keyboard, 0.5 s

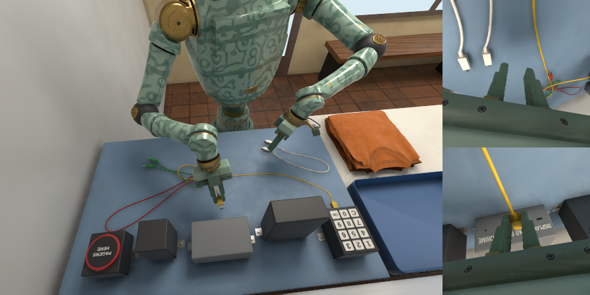R -21 632 265, 19 86 -47, 97 -9 22, 16. L 180 624 464, -42 89 -20, -50 -41 -76, 26. Base. Camera 709, -2 80 59, 100 2 0

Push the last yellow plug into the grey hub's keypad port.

R> a19 f6 s14 k1 e7 j4 x16 L> d5 f7 w23 i6 q2 l5
